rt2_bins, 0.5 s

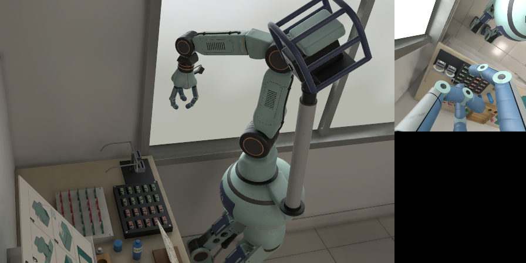R 217 -199 339, 0 0 -100, 0 100 0, 36, tips 0 28 101, 22 13 147, -22 12 147. Base. Camera 751 1261 1383, -31 -74 -60, -95 30 12

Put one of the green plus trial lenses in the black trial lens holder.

0 139 136 124 130 126 117 191 128 129 129 128 128 128 128 128 128 128 128 128
